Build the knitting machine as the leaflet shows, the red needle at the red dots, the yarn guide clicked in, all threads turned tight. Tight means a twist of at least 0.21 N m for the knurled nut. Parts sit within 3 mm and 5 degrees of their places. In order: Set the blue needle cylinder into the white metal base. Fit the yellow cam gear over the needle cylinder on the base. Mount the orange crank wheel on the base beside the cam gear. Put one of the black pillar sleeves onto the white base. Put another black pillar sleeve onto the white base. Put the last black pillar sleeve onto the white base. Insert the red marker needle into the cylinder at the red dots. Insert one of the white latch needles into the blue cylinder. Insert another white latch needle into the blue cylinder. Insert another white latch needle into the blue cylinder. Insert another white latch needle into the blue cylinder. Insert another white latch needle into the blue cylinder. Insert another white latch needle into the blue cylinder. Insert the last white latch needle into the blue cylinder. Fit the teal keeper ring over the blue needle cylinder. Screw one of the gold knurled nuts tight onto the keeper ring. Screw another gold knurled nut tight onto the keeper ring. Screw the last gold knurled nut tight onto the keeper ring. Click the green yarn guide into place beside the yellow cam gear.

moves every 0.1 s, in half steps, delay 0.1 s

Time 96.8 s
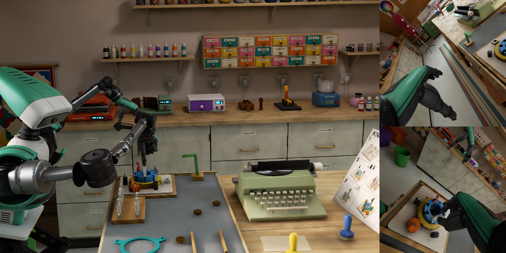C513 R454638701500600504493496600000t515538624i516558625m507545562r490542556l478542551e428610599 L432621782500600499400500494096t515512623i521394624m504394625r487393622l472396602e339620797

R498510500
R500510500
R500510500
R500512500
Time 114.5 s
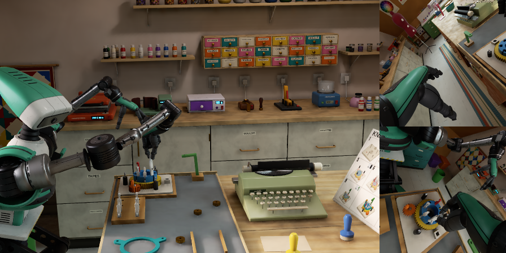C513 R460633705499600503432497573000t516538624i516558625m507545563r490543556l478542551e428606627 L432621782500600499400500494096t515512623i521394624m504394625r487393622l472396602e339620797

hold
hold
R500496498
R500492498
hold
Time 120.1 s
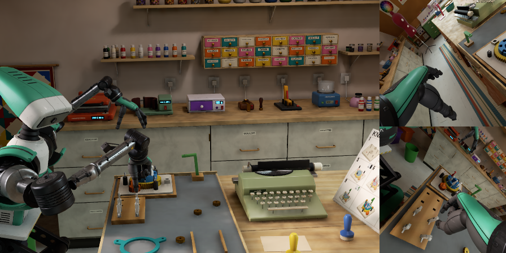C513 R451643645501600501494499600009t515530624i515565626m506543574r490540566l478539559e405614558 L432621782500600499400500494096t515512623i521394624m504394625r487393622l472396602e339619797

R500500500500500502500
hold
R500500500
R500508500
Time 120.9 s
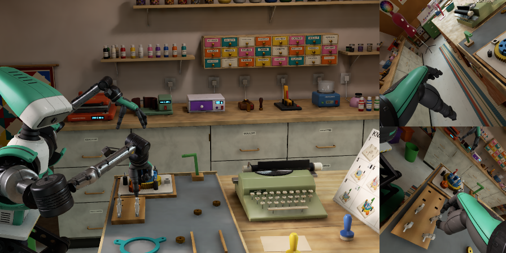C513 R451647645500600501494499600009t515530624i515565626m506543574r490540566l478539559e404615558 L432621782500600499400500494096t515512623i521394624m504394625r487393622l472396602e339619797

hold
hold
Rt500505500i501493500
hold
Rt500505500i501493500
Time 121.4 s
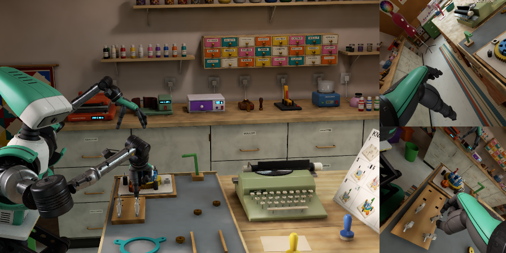C513 R451648645500600501494499600007t515531625i515563626m506543574r490540566l478539559e404616558 L432621782500600499400500494096t515512623i521394624m504394625r487393622l472396602e339619797

Rt500505500i501493500
Rt500503500
Rt501505498i501493497
Rt502511496i502489495m500500497r500500497l500500498
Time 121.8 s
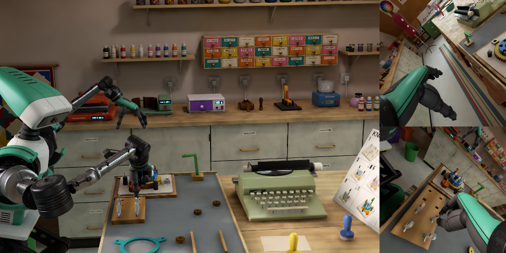C513 R451648645500600501494499600000t515535625i516557627m506543574r490540566l478539559e404616558 L432621782500600499400500494096t515512623i521394624m504394625r487393622l472396602e339619797

Rt502516494i502486493l501500497
Rm500500497r500500497
Ri502486495m500500497r500500497l501501497
Rm500500497r500500497
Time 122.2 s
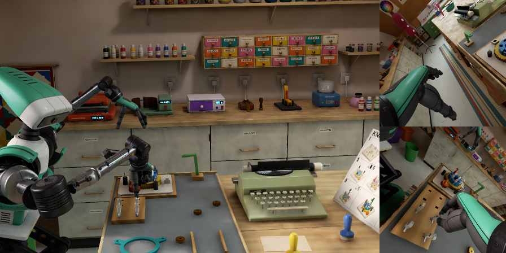C513 R451648645500600501494499600000t515536624i516556625m506543571r490540563l479539557e404616558 L432621782500600499400500494096t515512623i521394624m504394625r487393622l472396602e339619797

Rm500500497r500500497l500500498
Ri503484494m500500497r500500497l500500498
R500490500
R500470500m500500497r500501498l500501498
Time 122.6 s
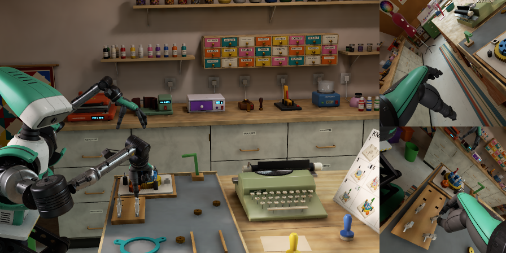C513 R451648645500600501494499600000t515536624i516556626m506544567r490540559l479540554e404616558 L432621782500600499400500494096t515512623i521394624m504394625r487393622l472396602e339619797

R497454518500512500500e504476506
R494448546498532500500e509462514
R489450574498550500500i502485494m500501498r499501499l500501499
R486454593500564500500
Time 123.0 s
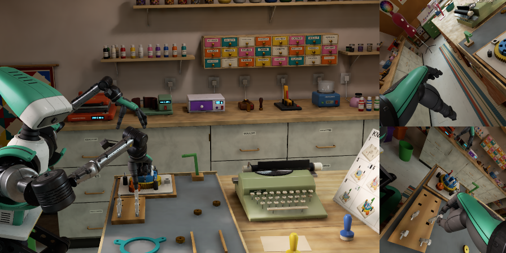C513 R451640650500600500505500600000t515536624i517556626m506544565r491541557l479541552e405611559 L432621782500600499400500494096t515512623i521394624m504394625r487393622l472396602e339620797

R485458603500572500500
R487456606500574498500r500502499e531420571
R487456606500574498500e526408589
R485454607502574498500e521408607
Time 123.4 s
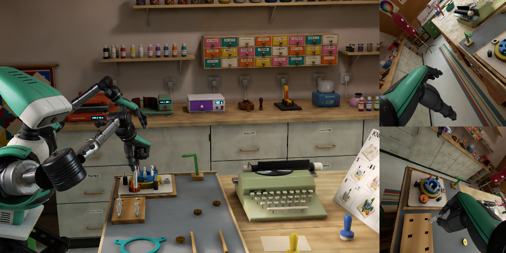C513 R448631668499600500546501589000t515536624i516556626m506545563r490542557l478542551e412598571 L432621782500600499400500494096t515512623i521394624m504394625r487393622l472396602e339619797

R487456608502574498500e512410625
R487454606502574498500e498414640
R488464600500574498500e488430646
R488480588500574498500e480450643
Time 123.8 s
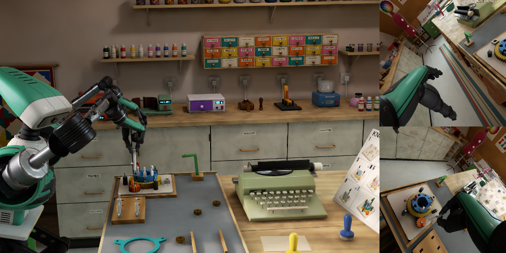C513 R445620694499600501589500546000t515536624i516556626m506545563r490543556l478542551e414579597 L432621782500600499400500494096t515512623i521394624m504394625r487393622l472396602e339620797

R489506570502558498500e481474615
R492540550502532498500e495498574
R497556528e506510538
R500558510500502500500e509514514
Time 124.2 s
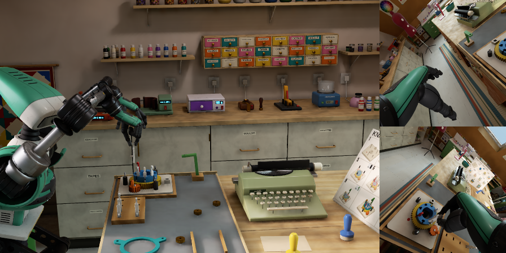C513 R442622710500600501600500507000t515536624i516556626m506545563r490543556l478542551e411572621 L432621782500600499400500494096t515512623i521394624m504394625r487393622l472396602e339620797

R500544500e508512504
R500520500
R500502500502500500500
hold
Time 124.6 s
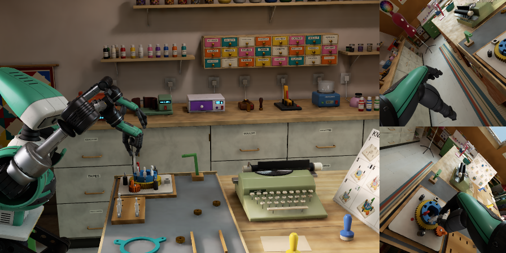C513 R442631711500600501600500506000t515536624i516556626m506545563r490543556l478542551e412575623 L432621782500600499400500494096t515512623i521394624m504394625r487393622l472396602e339620797

hold
R500500500500502500500
R500504502500504498500
R500508502500504498500
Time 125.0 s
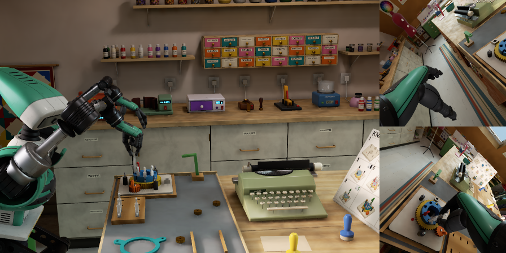C513 R442631711500600502600500506000t515536624i516556626m506545563r490543556l478542551e412575623 L432621782500600499400500494096t515512623i521394624m504394625r487393622l472396602e339620797

R500510500
R500510498
R500510498
R500498500
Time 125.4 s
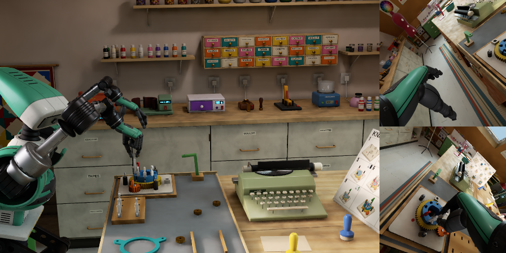C513 R442633711501600502600499504000t515536624i516556626m506545563r490543556l478542551e412575624 L432621782500600499400500494096t515512623i521394624m504394625r487393622l472396602e339620797

R500498500
hold
hold
hold
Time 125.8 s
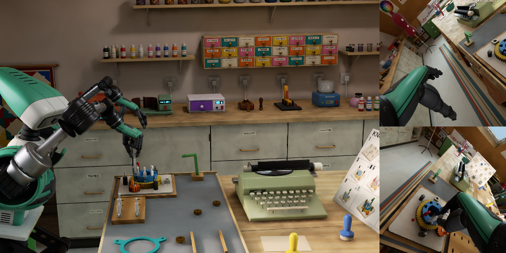C513 R443633711501600502600499504000t515536624i516556626m506545563r490543556l478542551e413575624 L432621782500600499400500494096t515512623i521394624m504394625r487393622l472396602e339620797

hold
R500496500
R500492500
hold
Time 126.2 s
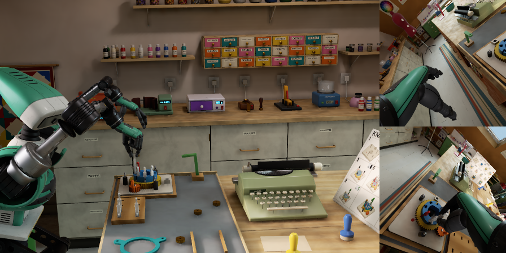C513 R443632711501600502600499504000t515536624i516556626m506545563r490543556l478542551e413575624 L432621782500600499400500494096t515512623i521394624m504394625r487393622l472396602e339620797

R498496500
hold
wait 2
R500500498500504498500
R500502498500506498500
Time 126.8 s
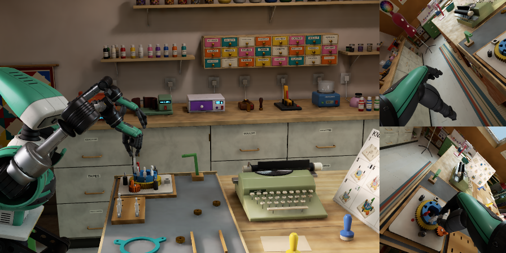C513 R442632711501600502600499504000t515536624i516556626m506545563r490543556l478542551e412575624 L432621782500600499400500494096t515512623i521394624m504394625r487393622l472396602e339620797

R500506500
R500508500
R500510500
R500512500
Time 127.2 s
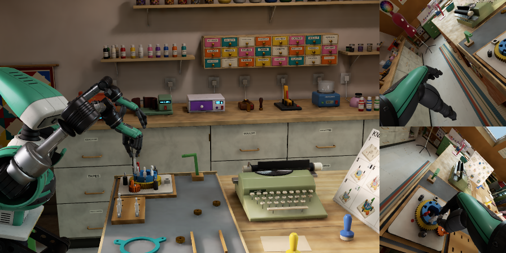C513 R442633711502600502600498501000t515536624i516556626m506545563r490543556l478542551e412575625 L432621782500600499400500494096t515512623i521394624m504394625r487393622l472396602e339620797

R500512500
R500510498
R500510498
R500510500
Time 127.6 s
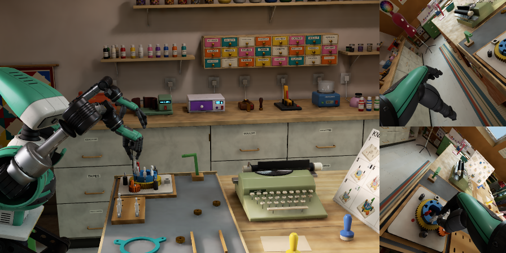C513 R443635711502600502600498501000t515536624i516556626m506545563r490543556l478542551e413576625 L432621782500600499400500494096t515512623i521394624m504394625r487393622l472396602e339620797

R498510500
R498510500
R500510500
R500510500
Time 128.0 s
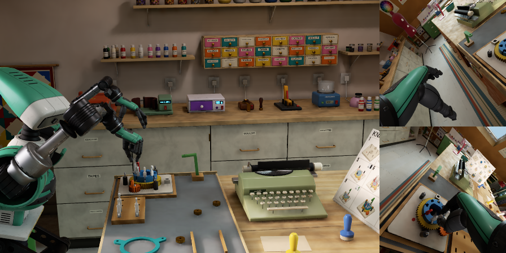C513 R442638711502600502600498501000t515536624i516556626m506545563r490543556l478542551e413576625 L432621782500600499400500494096t515512623i521394624m504394625r487393622l472396602e339620797

R500510500
R500512500
R500512500
R500510500
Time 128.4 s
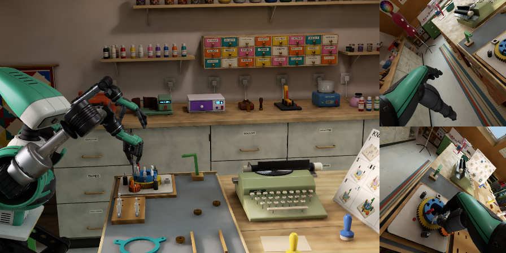C513 R443640711502600502600498501000t515536624i516556626m506545563r490543556l478542551e414577625 L432621782500600499400500494096t515512623i521394624m504394625r487393622l472396602e339620797

R500510498
R500510498
R500510500e496496504
R500510500e496496504
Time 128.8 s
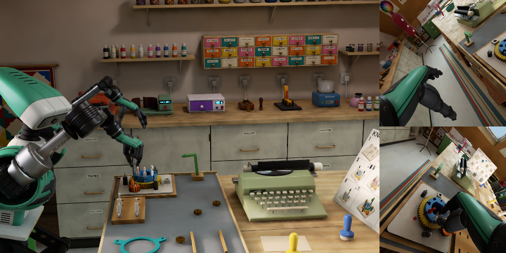C513 R443642711501600502600498501000t515536624i516556626m506545563r490543556l478542551e415578626 L432621782500600499400500494096t515512623i521394624m504394625r487393622l472396602e339620797

Re500500502
hold
R500500500t503514496
hold
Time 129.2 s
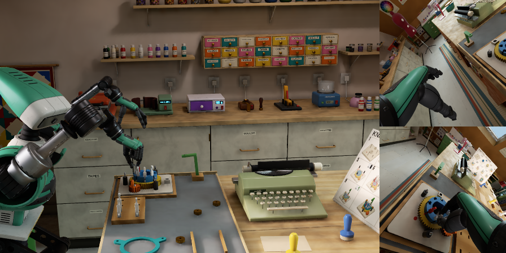C513 R443644711502600502600498501000t515536624i516556626m506545563r490543556l478542551e414578626 L432621782500600499400500494096t515512623i521394624m504394625r487393622l472396602e339620797

hold
hold
hold
hold
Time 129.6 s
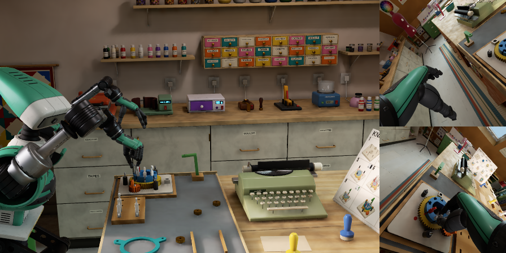C513 R443644711502600502600498501000t515536624i516556626m506545563r490543556l478542551e414578626 L432621782500600499400500494096t515512623i521394624m504394625r487393622l472396602e339620797

R500500500t501509497i501491497
R500498500t500501500i500498500
Rt500499500i500501500
Rt500498500i500501500
Ri500502499
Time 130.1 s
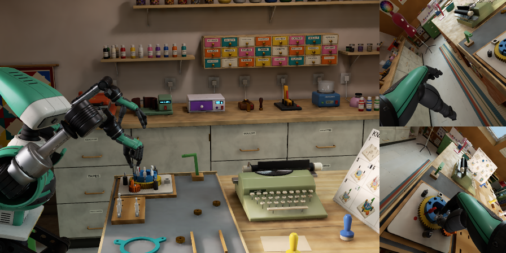C513 R443643711502600502600498501001t515535625i516557626m506545563r490543556l478542551e414578626 L432621782500600499400500494096t515512623i521394624m504394625r487393622l472396602e339620797

R500496498t501498500i500502500
R498480498t500495500i499507500m500500502r500498502l500499502
R498462496500504500500t500496500i499506500m500500504r500499504l501498503
R497456478500516500500m500499504r500497504l501498505
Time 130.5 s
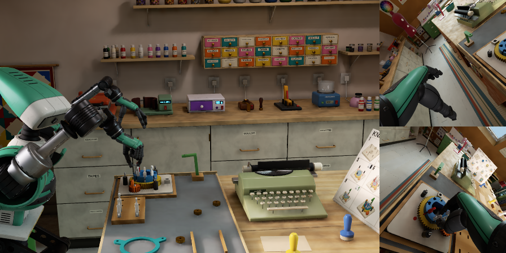C513 R443642711502600502600498501006t515531625i516560626m506545563r490542556l478541552e414577626 L432621782500600499400500494096t515512623i521394624m504394625r487393622l472396602e339620797

R494462454500530500500m500499507r500499505l500500504
R491480424500548500500r500500504l500500502e481476473
R490500403498562500500m500501504r500500504l500500502e483478469
R489510393498570502500m500500502r500500502e487484467
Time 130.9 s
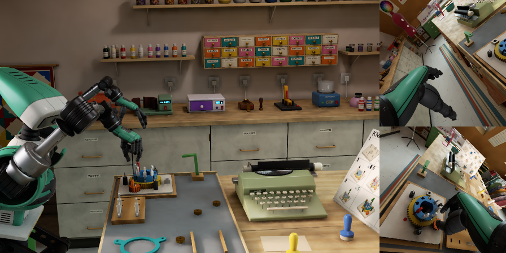C513 R442635702502600502598499479010t515529625i515565626m506543571r490540563l478540557e411573621 L432621782500600499400500494096t515512623i521394624m504394625r487393622l472396602e339620797

R487512391500572502500m500500502r500500502l500500502e492488464
R487512389498572502500e494492460
R489512391498572502500e494494458
R489512391498570502500m500500501r500500501e494498452
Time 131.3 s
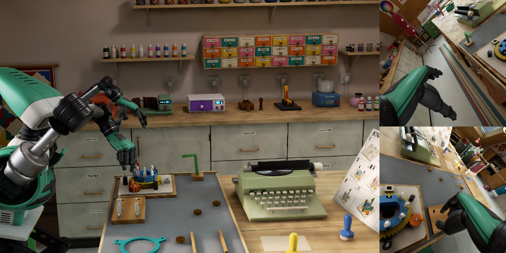C513 R439637679501600501575500433010t515529625i515565626m507543573r490540565l478540559e409570613 L432621782500600499400500494096t515512623i521394624m504394625r487393622l472396602e339620797

R489512391500570502500l501499501e492500446
R489512393500570502500
R488514399498566502500
R491518428498548502500
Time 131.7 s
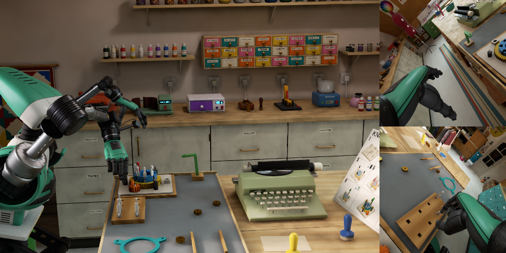C513 R437640656501600502532501405010t515529625i515565626m507543574r490540566l479539560e407570601 L432621782500600499400500494096t515512623i521394624m504394625r487393622l472396602e339620797

R494522458498528500500
R497516482498514500500
hold
hold
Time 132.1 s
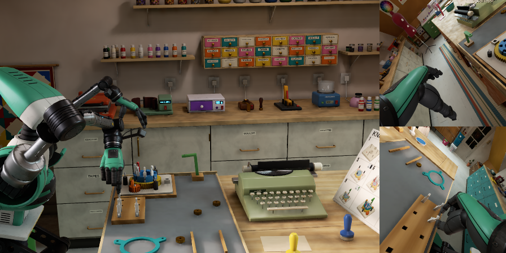C513 R436643645501600501508501400010t515529625i515565626m507543574r490540566l479539560e407572595 L432621782500600499400500494096t515512623i521394624m504394625r487393622l472396602e339620797

hold
R500508500
R500518500502498500500
R500522500
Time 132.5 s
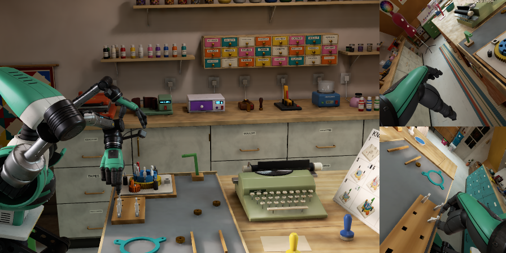C513 R436644645500600500507500400010t515529625i515565626m507543574r490540566l479539560e407572595 L432621782500600499400500494096t515512623i521394624m504394625r487393622l472396602e339620797

R500520498
R500512500
hold
hold
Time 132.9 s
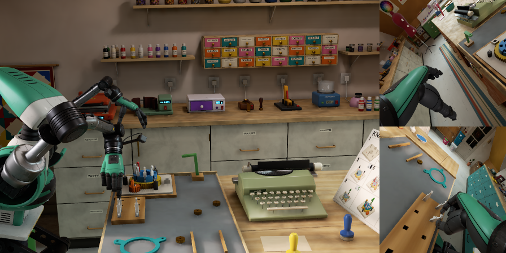C513 R436648645500600501508501400010t515529625i515565626m507543574r490540566l479539560e409573595 L432621782500600499400500494096t515512623i521394624m504394625r487393622l472396602e339620797

Rt500503500i500496500
Rt500506500i501494500
Ri501494500
Rt500505500i501494500
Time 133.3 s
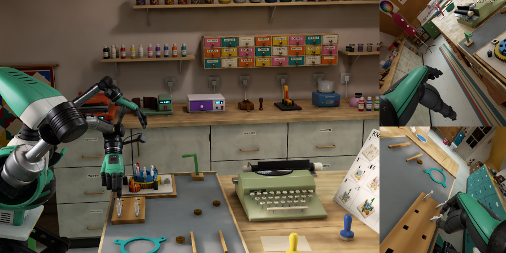C513 R436648645500600501508501400004t515533625i516560626m507543574r490540566l479539560e409573595 L432621782500600499400500494096t515512623i521394624m504394625r487393622l472396602e339620797

Rt500505500i501494500
Rt500501499i500497499
Rt501506497i501493497m500500499r500500499l500500499
Rt501512495i502489495m500500497r500500497l500500497
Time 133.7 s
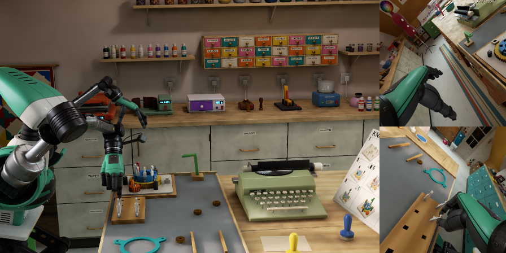C513 R436648645500600501508501400001t515534625i516557626m507543574r490540566l479539560e409573595 L432621782500600499400500494096t515512623i521394624m504394625r487393622l472396602e339620797

Rt501516495i502487495l501500497
Rm500500497r500500497
Rt502514496i502487495m500500497r500500497l501501497
Rm500500497r500500497
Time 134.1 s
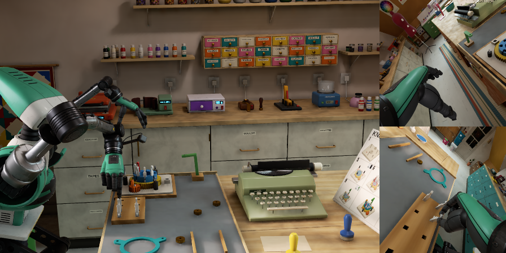C513 R436648645500600501508501400000t515536624i516556625m507544571r490540563l479539557e409573595 L432621782500600499400500494096t515512623i521394624m504394625r487393622l472396602e339620797

Rm500500497r500500497l500500498
R500496500m500500497r500500497l500500498
R500478500
R502458504500496500500m500500497r500501497l500501498
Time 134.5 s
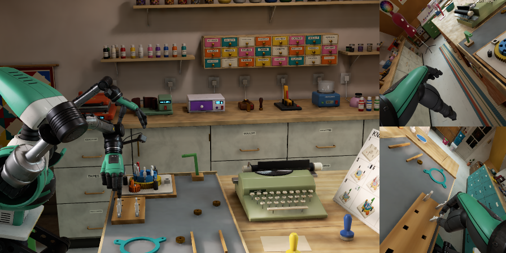C513 R436648645500600501508501400000t515536624i516556625m507544567r490540559l479540553e409573595 L432621782500600499400500494096t515512623i521394624m504394625r487393622l472396602e339620797

R513450533500478500500e489484522
R525450565500458500500e498484544
R534454590500442500500m500501498r499501499l500501499e506490554
R540456600500434500500e507494556
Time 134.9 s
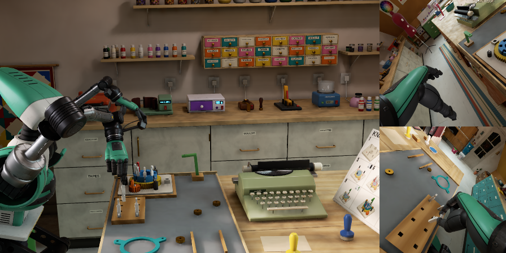C513 R440637654500600501529501404000t515536624i516556625m507544564r491541557l479541552e407570599 L432621782500600499400500494096t515512623i521394624m504394625r487393622l472396602e339620797

R541460604500430500500e508500554
R541458604500430498500r500502499e508502550
R541458606502430498500e508506546
R541458606502430498500e508508542
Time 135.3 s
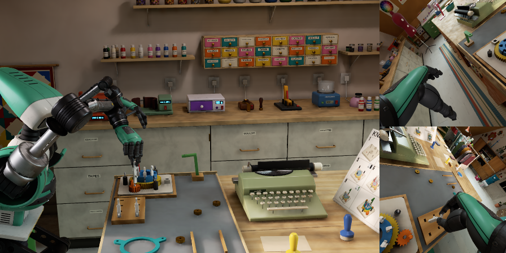C513 R448628677500600500572500431000t515536624i516556625m507545563r490543556l478541551e409570611 L432621782500600499400500494096t515512623i521394624m504394625r487393622l472396602e339620797

R543460606502428498500e510512540
R541460604502428500500e512514541
R540470598502428500500e515520533
R536488590502430498500
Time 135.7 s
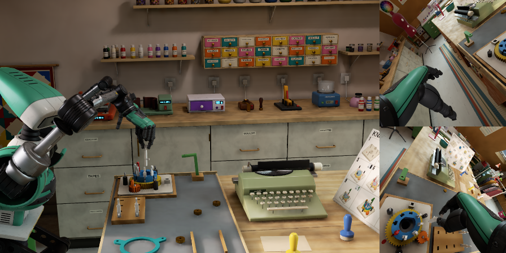C513 R457619699499600500597501476000t515536624i516556625m507545563r490543556l478541551e411572621 L432621782500600499400500494096t515512623i521394624m504394625r487393622l472396602e339620797

R529520567502452498500
R520548545504476498500
R509562522
R502556506
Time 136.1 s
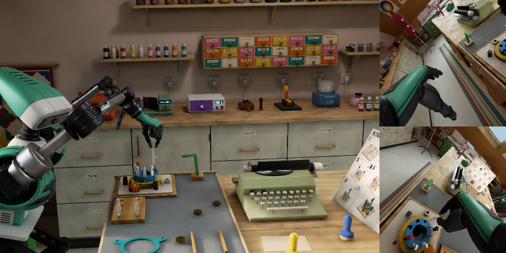C513 R462625712499600501600501506000t515536624i516556625m507545563r490543556l478541551e415579627 L432621782500600499400500494096t515512623i521394624m504394625r487393622l472396602e339620797

R500534500
R500512498500498500500
Re496494500
hold
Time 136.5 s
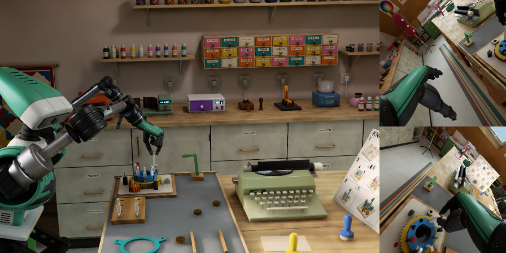C513 R462631712500600501600500507000t515536624i516556625m507545563r490543556l478541551e417581626 L432621782500600499400500494096t515512623i521394624m504394625r487393622l472396602e339620797

hold
R498498500500502500500
R498502500500506498500
R500506502500508496500e504508504
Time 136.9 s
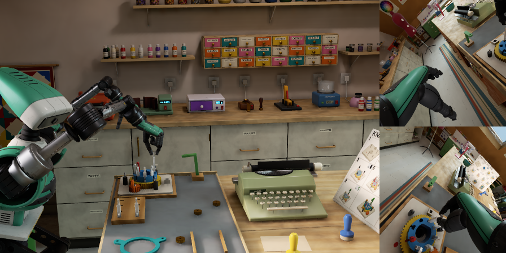C513 R462631712500600501600500506000t515536624i516556625m507545563r490543556l478541551e416580627 L432621782500600499400500494096t515512623i521394624m504394625r487393622l472396602e339620797

R500508502
R498510500e512516499
R498510498
R500512498
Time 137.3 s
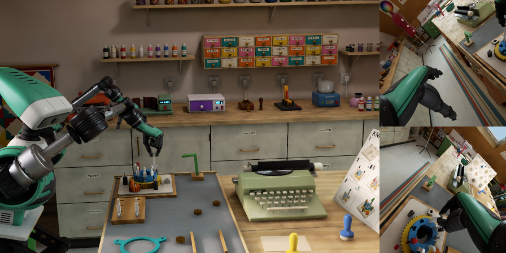C513 R462633712501600501600499503000t515536624i516556625m507545563r490543556l478541551e418582627 L432621782500600499400500494096t515512623i521394624m504394625r487393622l472396602e339620797

R500512500
R500510500
R500510500
R500510500500502500500
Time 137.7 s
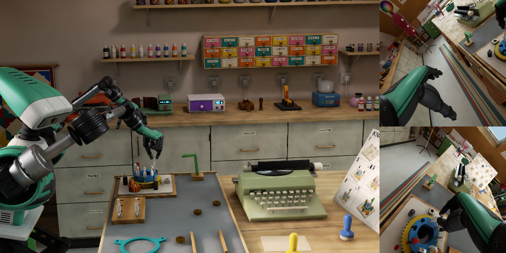C513 R462635712501600501600499503000t515536624i516556625m507545563r490543556l478541551e418584627 L432621782500600499400500494096t515512623i521394624m504394625r487393622l472396602e339620797

R500510500
R500510500
R500512500
R500512500
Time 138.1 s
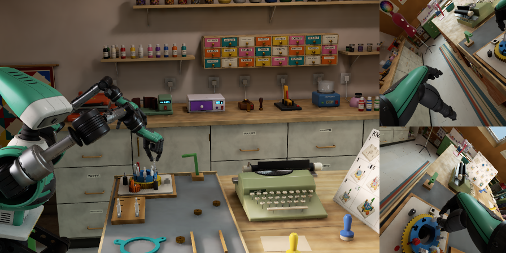C513 R462638712501600501600499502000t515536624i516556625m507545563r490543556l478541551e419585627 L432621782500600499400500494096t515512623i521394624m504394625r487393622l472396602e339620797

R498510500
R498510500
R500510498
R500510498
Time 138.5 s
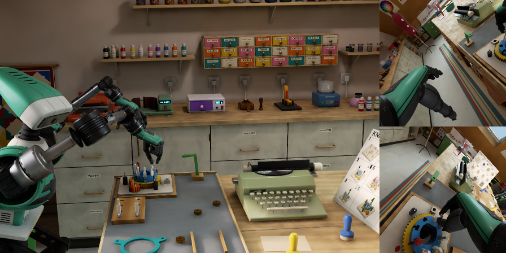C513 R462641712501600501600499502000t515536624i516556625m507545563r490543556l478541551e419586627 L432621782500600499400500494096t515512623i521394624m504394625r487393622l472396602e339620797

R500510500
R500510500
R500510500
R500510500
